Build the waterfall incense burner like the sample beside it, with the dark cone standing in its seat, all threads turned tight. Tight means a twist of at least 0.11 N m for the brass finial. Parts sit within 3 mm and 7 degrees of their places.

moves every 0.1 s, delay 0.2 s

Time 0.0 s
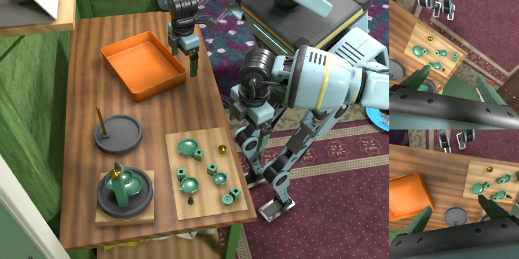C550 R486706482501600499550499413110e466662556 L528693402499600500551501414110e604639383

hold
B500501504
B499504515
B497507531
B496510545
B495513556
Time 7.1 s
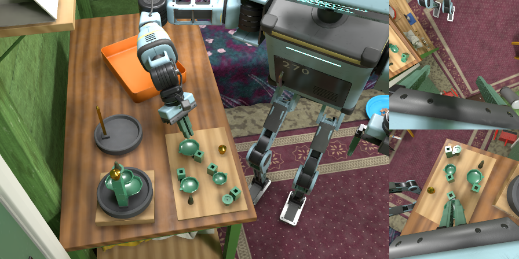C550 R492745437535589471436499423028e461688528 L604693378499600500585500448110e679639397

R514516496500487500500
R508509498500492500500
hold
hold
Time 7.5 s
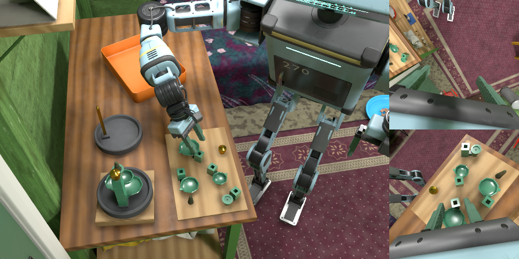C550 R499753434540589478453500412046e461691520 L604693378499600500585500448110e679639397

hold
hold
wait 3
R500510500
R500520500
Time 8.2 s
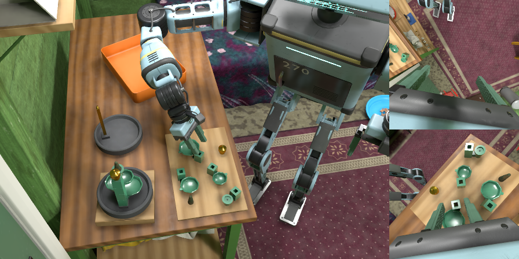C550 R499753434541589479454500411046e461692520 L604693378499600500585501448110e679639397

R501525500
R501524500500501500500
R500520500e501505496
R499515500
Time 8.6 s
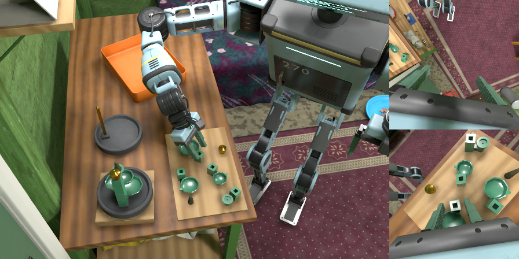C550 R499764434540589479453500412046e461695519 L604693378499600500585501448110e679639397

R500508500
R500503500
hold
hold
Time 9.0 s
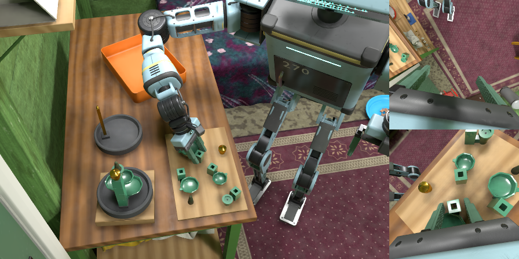C550 R499767434540589479453500412046e462696518 L604693378499600500585501448110e679639397

R500500500500500500460
R500500500500500500460
R500500500500500500463
hold
R500498500
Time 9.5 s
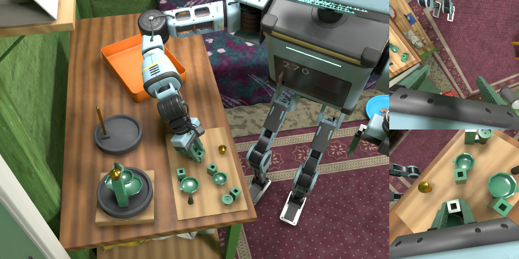C550 R499767434540589479453500412026e462696518 L604693378499600500585501448110e679639397

R500488500
R500476500
R497461501500503500500
R493451502500508500500
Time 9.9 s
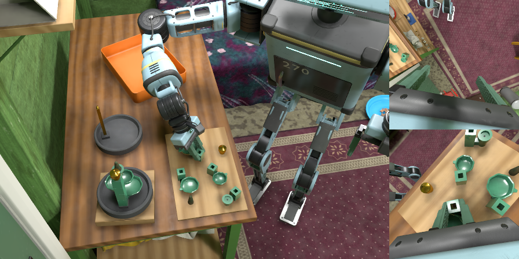C550 R499762434540589479453500412025e461695519 L604693378499600500585501448110e679639397

R483455504500519500500
R472465507501531500500e500483530
R467474508500537500500
R465479508500538500500
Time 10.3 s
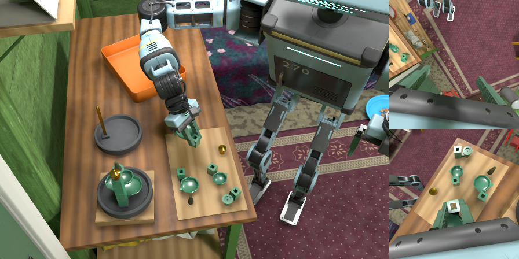C550 R490741436530589466425500434025e461687529 L604693378499600500585501448110e679639397

R465482508500538500500
R464480509500539500500
R464480510501539500500
R464480510501538500500
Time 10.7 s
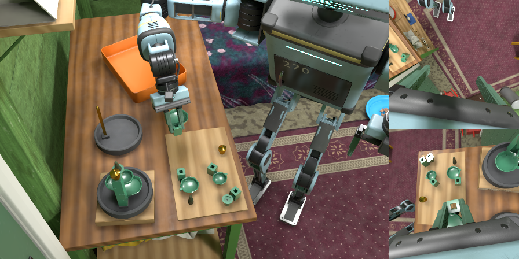C550 R474733441507589455401500486025e462685541 L604693378499600500585501448110e679639397

R464481511500538500500
R464481512500539500500
R461482514500539501500
R458484515501539500500e499493497
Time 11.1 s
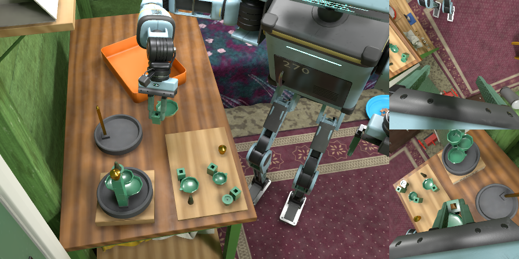C550 R460725445484589457406501535025e463683545 L604693378499600500585501448110e679639397

R452489517500538500500e499494497
R448493519500535500500e499497498
R447498521500531500500e500499498
R451499519500526500500
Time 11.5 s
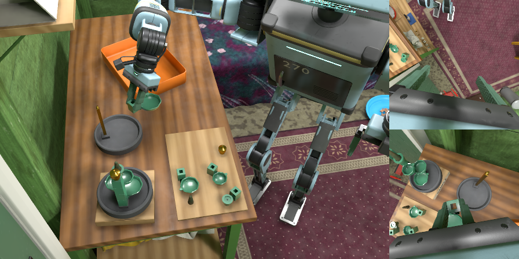C550 R440721453464589472440500580025e463681545 L604693378499600500585501448110e679639397

R464501514501519500500
R478502509501512500500
R490501504500505501500
R497500501
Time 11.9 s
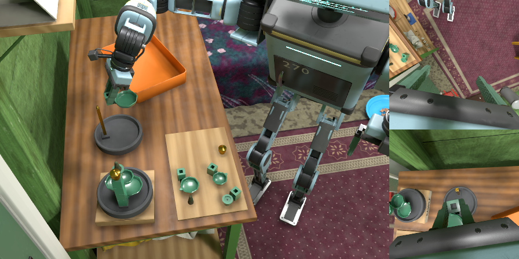C550 R424721460458589485466500594025e463681543 L604693378499600500585501448110e679639397

hold
hold
hold
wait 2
R491502497500501500500
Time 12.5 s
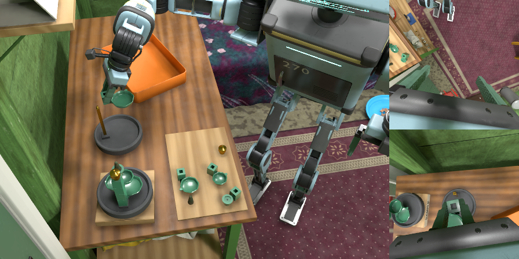C550 R423721460457589485467500594025e463681543 L604693378499600500585501448110e679639397

R483504495
R481505494500501500500
R483504495500501500500
R490506497
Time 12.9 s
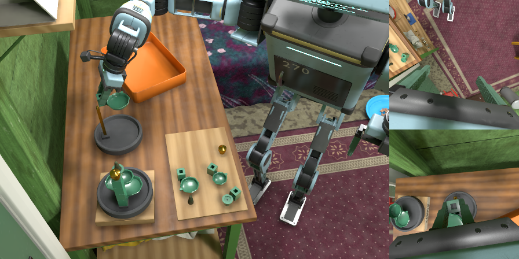C550 R417722458457589486468500595025e462682540 L604693378499600500585500448110e679639397

R497508499
R501509500
R501509500
R500509500
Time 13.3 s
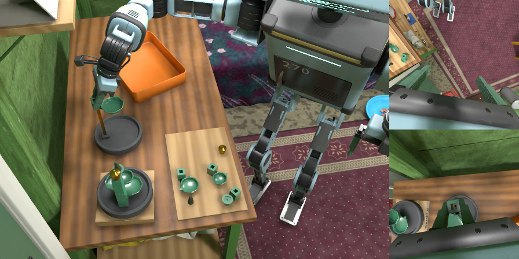C550 R415726458457589486469500595025e462682539 L604693378499600500585500448110e679639397

R500508500
hold
R501506499
hold
